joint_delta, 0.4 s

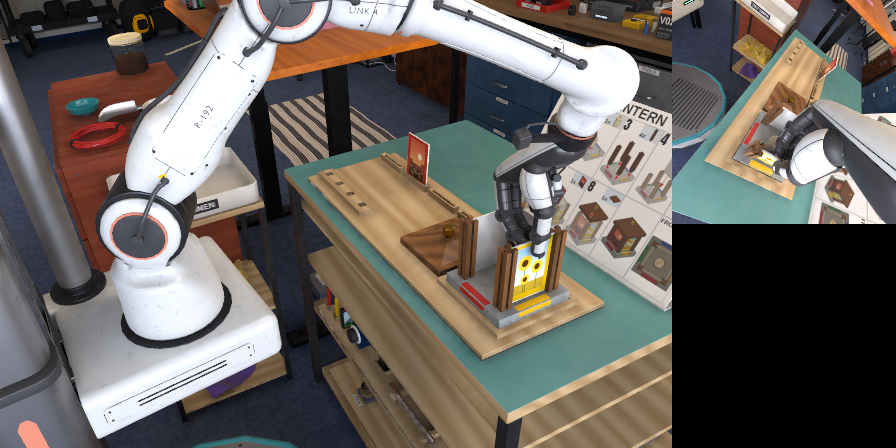R joints 28 33 82 -4 88 -142, 586 -227 145, -6 -25 -97, 17 95 -26, 0, tips 19 47 177, 32 64 170, 8 66 167, -14 61 79, -31 60 72. Torso joints 529. Base. Camera -48 -730 688, 41 74 -54, 85 -53 -7

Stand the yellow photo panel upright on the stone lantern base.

R500500500500500499521t507479500i502507504m500506505r500500500l501500500 B500500500
